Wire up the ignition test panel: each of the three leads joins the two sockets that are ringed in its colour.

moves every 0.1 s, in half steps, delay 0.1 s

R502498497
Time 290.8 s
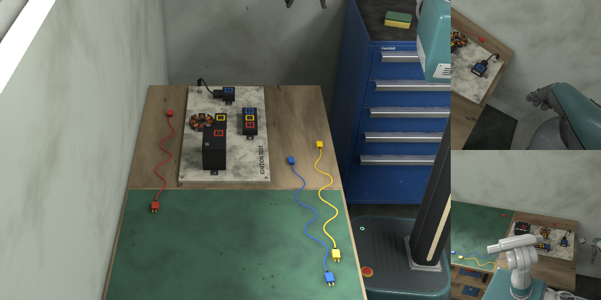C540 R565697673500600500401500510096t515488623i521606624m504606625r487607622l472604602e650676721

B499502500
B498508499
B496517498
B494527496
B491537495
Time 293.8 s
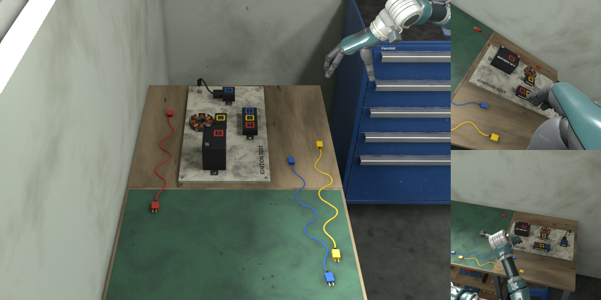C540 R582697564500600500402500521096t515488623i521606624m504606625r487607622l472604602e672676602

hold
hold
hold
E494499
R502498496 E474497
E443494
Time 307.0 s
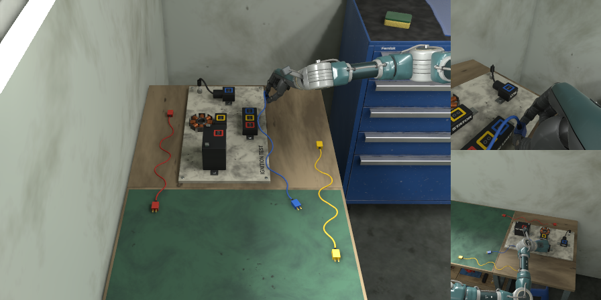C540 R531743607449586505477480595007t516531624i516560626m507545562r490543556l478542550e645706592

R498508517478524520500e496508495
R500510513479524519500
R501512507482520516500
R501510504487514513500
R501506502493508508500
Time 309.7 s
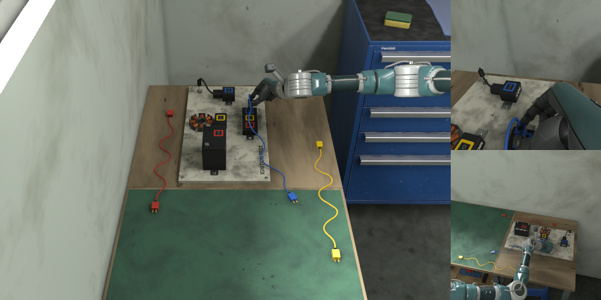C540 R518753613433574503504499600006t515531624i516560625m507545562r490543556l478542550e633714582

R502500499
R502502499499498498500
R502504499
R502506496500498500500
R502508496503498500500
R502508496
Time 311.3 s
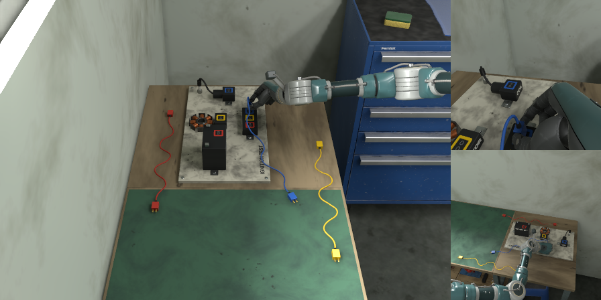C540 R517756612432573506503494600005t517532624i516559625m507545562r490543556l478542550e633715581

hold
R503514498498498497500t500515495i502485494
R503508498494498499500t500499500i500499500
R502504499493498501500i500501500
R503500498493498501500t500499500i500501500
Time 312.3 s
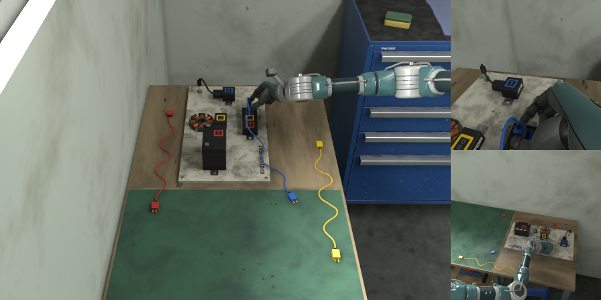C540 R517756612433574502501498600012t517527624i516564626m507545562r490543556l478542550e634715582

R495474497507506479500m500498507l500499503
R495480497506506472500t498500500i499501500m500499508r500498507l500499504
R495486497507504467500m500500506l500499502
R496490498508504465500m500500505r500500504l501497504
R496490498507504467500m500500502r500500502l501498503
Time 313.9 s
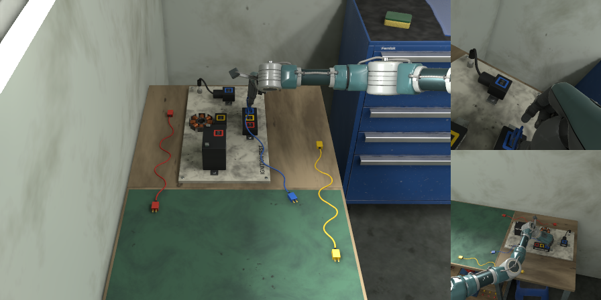C540 R516751612480597515503485599013t515527624i515566626m506543574r490541566l478539559e610704570

R501500492i501494500
Rt500504500i501495500
Rt499504500i500497500
R503500498t500504500
R503504498t500503499i500495498r500500499
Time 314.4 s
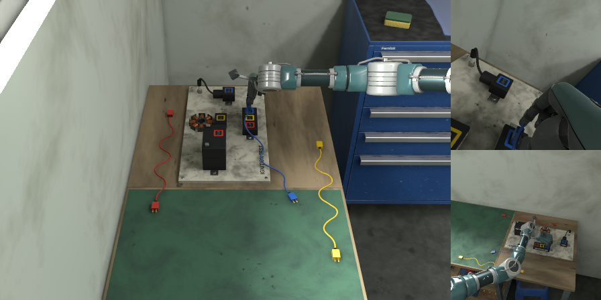C540 R516751611480597515503485599002t515533624i516558626m506543574r490541566l478539559e610704570

R503506498t500501500i500499500r500499500
R504506499t500501500i500501500
R506508501t500499500i500501500
R507510502t500504499i501494498m500500499r500500499
R505514503t500508498i501490497m500500497r500500497l501501498
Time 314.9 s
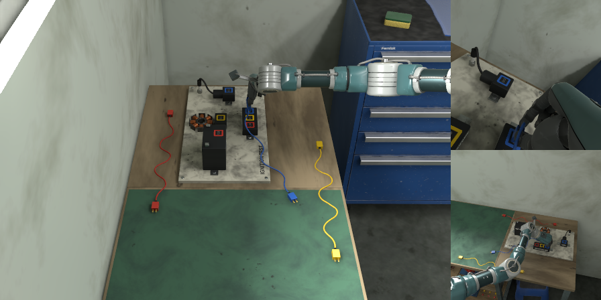C540 R516752611479597515503485599000t516536624i516557625m506543574r490540566l478539559e610704570

R504516502t500510497i502489496l501501497
R504518502499500498500m500500497r500500497
Rt500508497i502492497m500500497r500500497l501500497
Rt499507498i501493498m500500497r500500497
Ri501492498m500500497r500500497l500500498
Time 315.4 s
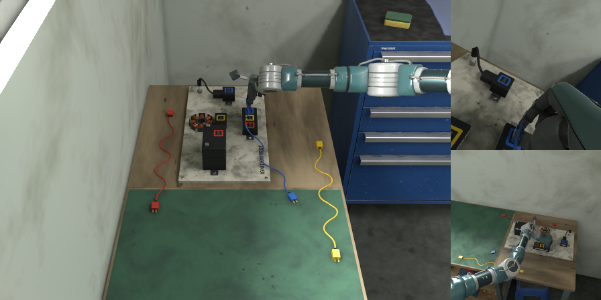C540 R516752611479597514503486599000t517537624i517555625m506543570r490540562l479539556e609704569

R506518501t499509498i501491497m500500497r500500497l500500498
Rt499508498i501492497m500500497l500500498
Rt499505499i500495499m500500497r500501498l500501498
R508520504t499503499i500497499m500501498l500501499
R511522504m500501500r500502500l500501501
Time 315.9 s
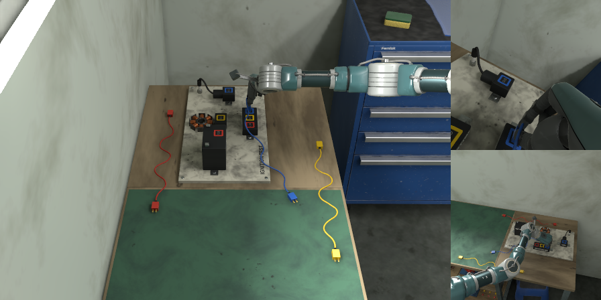C540 R516752611478597514503486599000t517537624i516554625m506544565r490540558l479540552e609704569

R512524503t499502499i500498499m500500502r500501502l500500502
R512530503t499502500i500499500m500499504r500500503l500500503
R511536504t498501500m500499504r500500503
R511544504m500500503r500500503l501499502
R509552505m500500502l501499502e497510492
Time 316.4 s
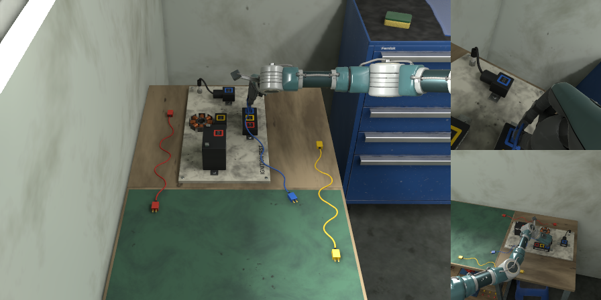C540 R516752611477596514503486599000t517537624i517554625m506543569r490541561l478540555e610705570

R507552505m500500502e497508492
R507554505i500498499r500499501
R507554505501500494500l500500501
R505554506t498498501m500500501r500500501
R505550506t498499501i501495499
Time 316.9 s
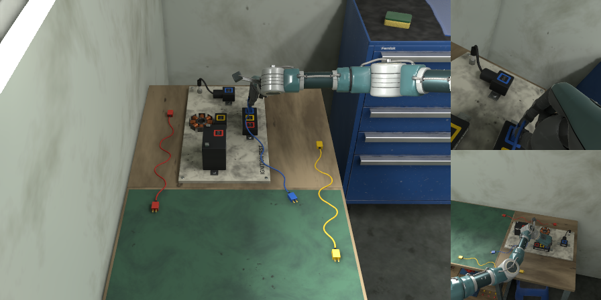C540 R517754611477596515503486599000t517540622i516558626m506543571r491540563l479539557e610705570

R506544508t498503500i501490497m500500499r499500499l500500499
R506534508t499505499i502488496m500500497r499500497l500500498
R506520508
R507510505t498503500i501491498m500500497r500500497l501501498
R505502503t498502500i501493498m500500497r500501497l501501498
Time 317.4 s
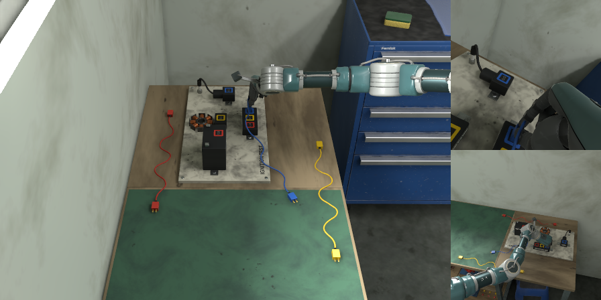C540 R517753611478597514502486599000t517539623i516556626m506544569r490540561l478539556e610705570

R505500503t498502500i500495499r500501498l500501498
Rt498502500i501496499m500501500r500501500l500500499
Ri500497499m500500502r500500502l500500501
Rm500500503l501499502
Rt498502499r500499503l501499503
Ri500498499m500500502r500500502l500500502
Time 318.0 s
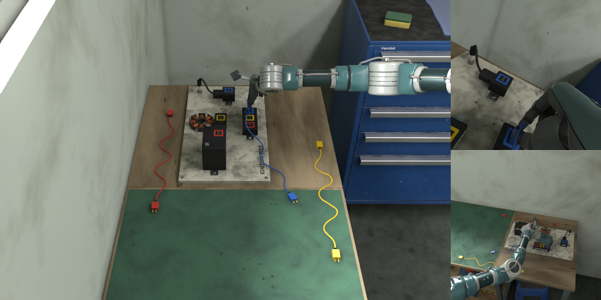C540 R517753612479597514503486599000t517537625i516555626m506544569r490541561l478540555e611704571

R503500498t498498500i500502500m500500502r500500502l500500502
R502494496t498492500i499509500m500500502r500500502l500500502
R502490496t498487500i499514500m500500503r500500502
R502482496t499487500i499513500r500500502l500500502
R505468496m500500502
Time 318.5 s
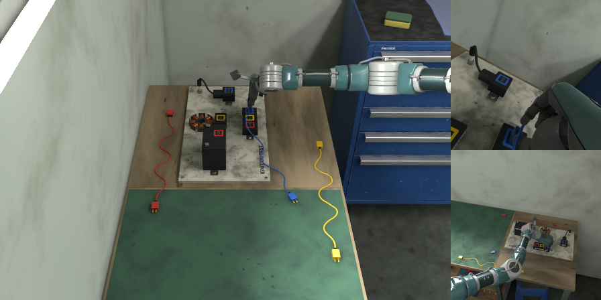C540 R517752612480597514503486599011t515528624i515565626m506544573r490541564l478539558e611704571

R506452495t500497500r500499501
R505432493
R503416495
R505408496
R503414498e495462509
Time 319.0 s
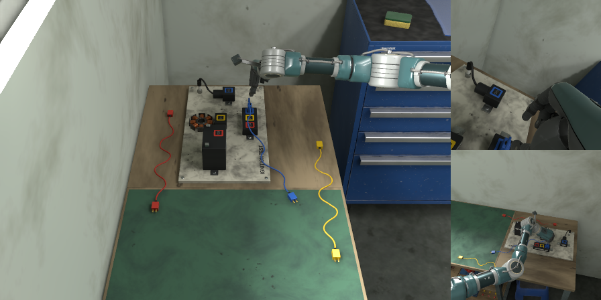C540 R517737611479597515503486599019t515523624i515570626m506544574r490540566l478540560e612700574

R502432496
R503454498
R503478498
R502492499
hold
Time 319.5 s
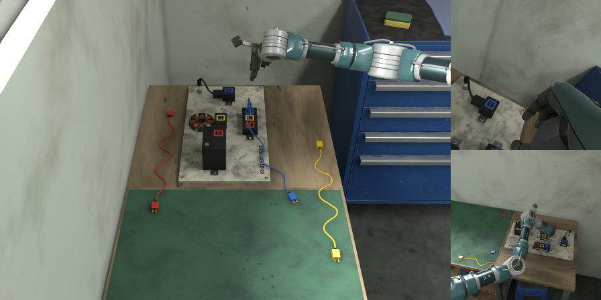C540 R518724611479597515503486599019t515523624i515570626m506544574r490540566l478540560e611694576

R502498496
hold
hold
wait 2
B500497505
B499491514
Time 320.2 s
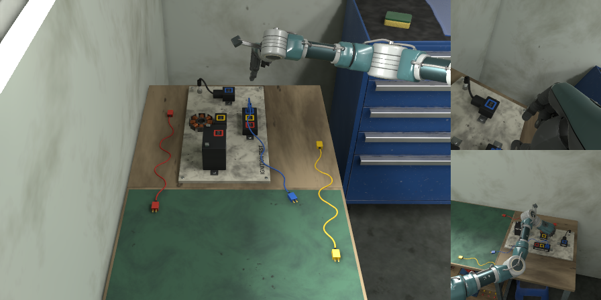C540 R518724611479597515503486599019t515523624i515570626m506544574r490540566l478540560e611694576

B498485525
B497478535
B497473544
B497467553
B497463561
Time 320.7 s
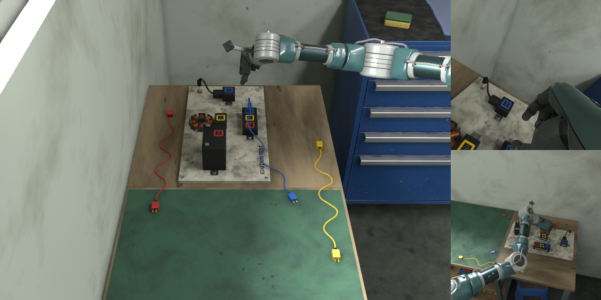C540 R508724604478597513493486599019t515523624i515570626m506544574r490540566l478540560e604694578

B497458569
B496455575
B496452580
B496450583
B497448586
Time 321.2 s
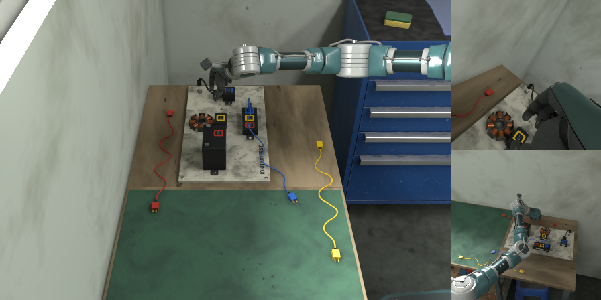C540 R488724583476597508472486595019t515523624i515570626m506544574r490540566l478540560e586694578

B497447587
B497447587
B497448585
B497450582
B496452578
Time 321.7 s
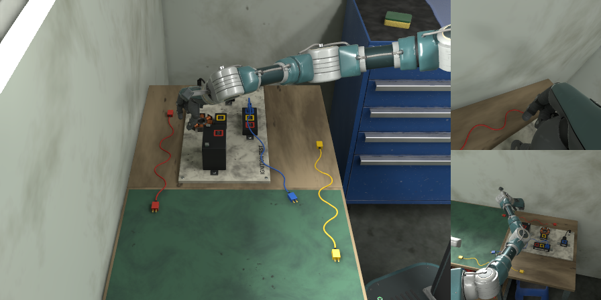C540 R469724549475597500445486582019t515523624i515570626m506544574r490540566l478540560e564694573

B496456573
B496459567
B497464560
B497469552
B498474543
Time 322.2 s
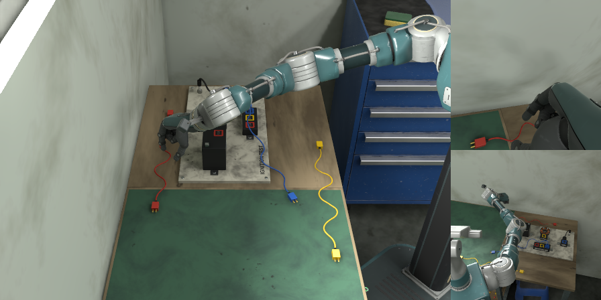C540 R462724513476597493424486564019t515523624i515570626m506544574r490540566l478540560e548694564

B498480533
B498486523
B499493513
hold
hold
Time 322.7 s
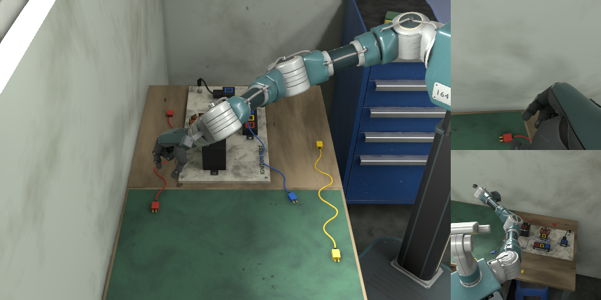C540 R462724498477597491418486555019t515523624i515570626m506544574r490540566l478540560e542694558

hold
hold
hold
hold
R504498499e506512489
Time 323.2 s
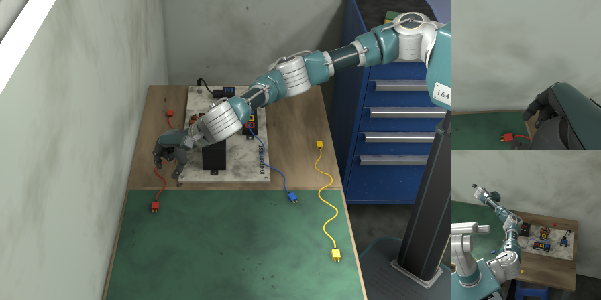C540 R462724498477597490418486555019t515523624i515570626m506544574r490540566l478540560e542694558

Re513528481
R505498498e517536474
Re518534472
Re518530472
R504498501e521530471
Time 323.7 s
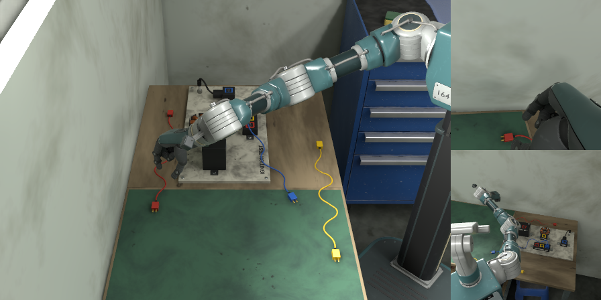C540 R462724498477597490418486555019t515523624i515570626m506544574r490540566l478540560e544700554

Re521528469
R504496499e524526466
Re523522464
Re521516469
hold
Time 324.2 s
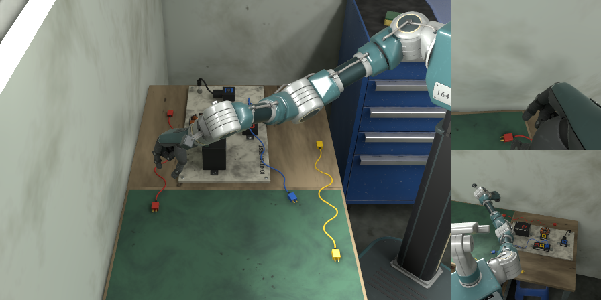C540 R462724498477597490418486555019t515523624i515570626m506544574r490540566l478540560e550707547

R502498501
hold
hold
hold
R509496503499496502500
R518494508497490501500
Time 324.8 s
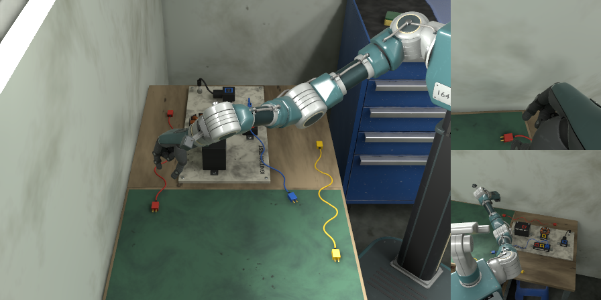C540 R462724498477597490418486555019t515523624i515570626m506544574r490540566l478540560e551709545

R532496518494482500500
R546496525490476499500
R563500532488470498500
R573500538488468498500
R585504542489468496500
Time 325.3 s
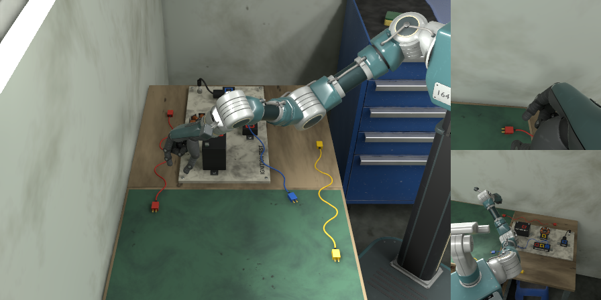C540 R470724502479596481410489542019t515523624i515570626m506544574r490540566l478540560e553720557

R592510545489468496500
R598516547487466495500
R601518550489468496500
R600522547489470496500
R599526545489470496500
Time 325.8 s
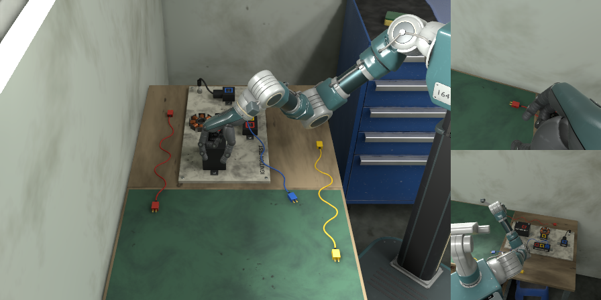C540 R493727514489593466401494516019t515523624i515570626m506544574r490540566l478540560e564735578

R595532544489470496500
R593536543489470496500
R590542540489470496500
R587548537488470498500
R582556533488468498500
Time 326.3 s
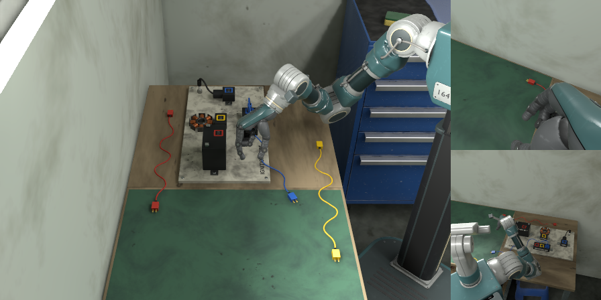C540 R517735524501589455400496491019t515523624i515570626m506544574r490540566l478540560e583745598

R575564528489468496500
R562570522489470496500
R548574515489472496500
R533568507490476499500
R523558502492482499500
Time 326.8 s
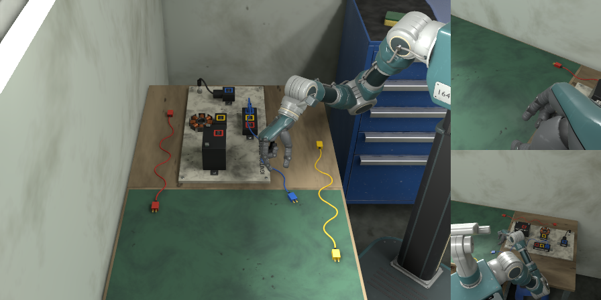C540 R535751531515584448406496466019t515523624i515570626m506544574r490540566l478540560e607748613

R513542498496490499500
R507526498498494499500
R503512499
R503504499
hold
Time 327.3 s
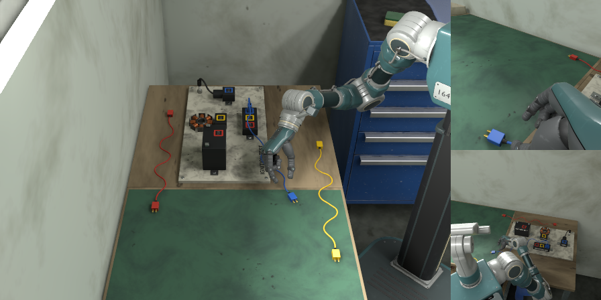C540 R538761531521582447410495457019t515523624i515570626m506544574r490540566l478540560e612747616

hold
hold
R510502491501502498500
R518508479501504496500
R529516466502506494500
R533522461502508494500
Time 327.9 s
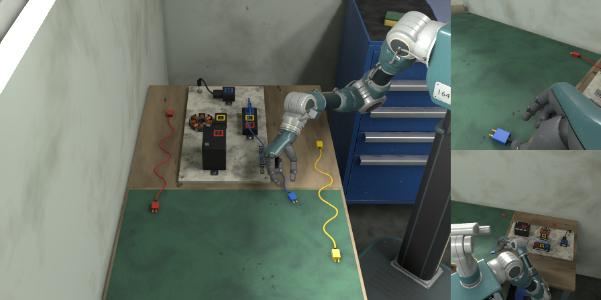C540 R540762528521582447409497459019t515523624i515570626m506544574r490540566l478540560e613748614

R526528469502508494500
R515530480
R507526492
R505520498
hold
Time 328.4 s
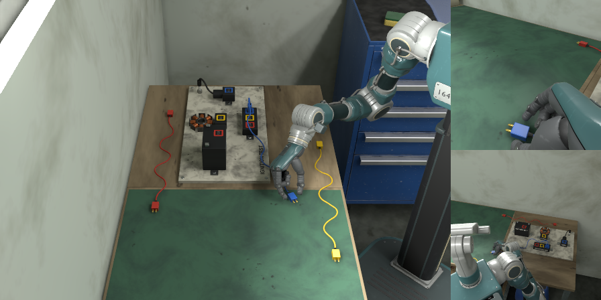C540 R544768522522582447407500462019t515523624i515570626m506544574r490540566l478540560e617751609

R503504499
hold
Rt500501500
Rt499501500
Rt499505500i500495500
hold
Rt499505500i500494500
Rt499505500i500494500
